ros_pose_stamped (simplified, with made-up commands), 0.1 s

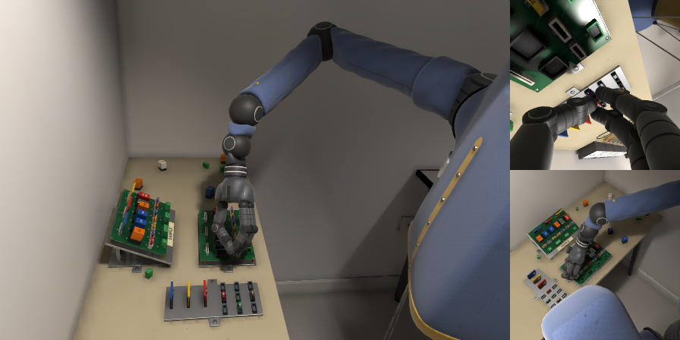R 584 -19 87, -21 54 -82, -94 12 32, 0, tips 0 -8 175, 15 9 178, -15 4 176. Base. Camera 312 745 748, 25 -84 -47, -94 -32 7
pose: {position: {x: 0.5837, y: -0.0188, z: 0.0873}, orientation: {x: -0.598, y: 0.742, z: 0.290, w: 0.089}}
gripper: {position: 0.0000}
thumb: {thumb_x: 0.0000, thumb_y: -0.0080, thumb_z: 0.1753}
index: {index_x: 0.0152, index_y: 0.0093, index_z: 0.1778}
middle: {middle_x: -0.0152, middle_y: 0.0044, middle_z: 0.1759}
base: {forward: 0.0000, left: 0.0000, turn_left: 0.000}

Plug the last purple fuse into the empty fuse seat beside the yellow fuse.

pose: {position: {x: 0.5981, y: -0.0710, z: 0.0860}, orientation: {x: -0.592, y: 0.748, z: 0.292, w: 0.063}}
gripper: {position: 0.0001}
thumb: {thumb_x: 0.0000, thumb_y: -0.0002, thumb_z: 0.1713}
index: {index_x: 0.0152, index_y: -0.0003, index_z: 0.1740}
middle: {middle_x: -0.0152, middle_y: 0.0005, middle_z: 0.1743}
